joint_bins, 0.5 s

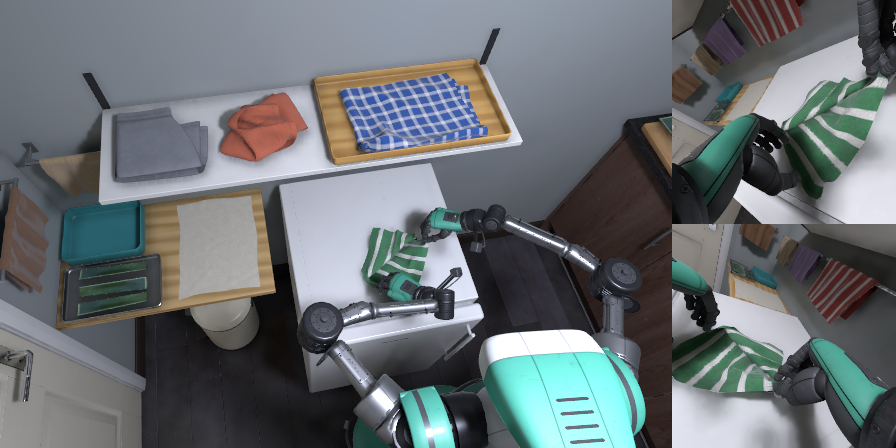R joints 91 39 -88 89 103 -39 -13, 573 -10 102, 1 27 -96, 55 80 22, 0, tips 15 37 125, 21 51 126, 4 48 126, -13 47 122, -28 49 110. L joints 101 36 -104 128 49 -106 132, 438 111 68, 14 3 -99, -75 -65 -13, 44, tips 15 -17 124, 21 -76 125, 4 -76 125, -13 -77 122, -27 -79 109. Torso joints 236. Base. Camera 19 432 1360, 45 -13 -88, -19 -98 4

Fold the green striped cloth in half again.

125 126 132 123 137 123 117 0 128 128 128 128 128 128 128 128 128 128 128 128 128 128 128 113 112 133 107 139 131 139 117 128 128 128 128 128 128 128 128 128 128 128 128 128 128 128 128 128 128 128
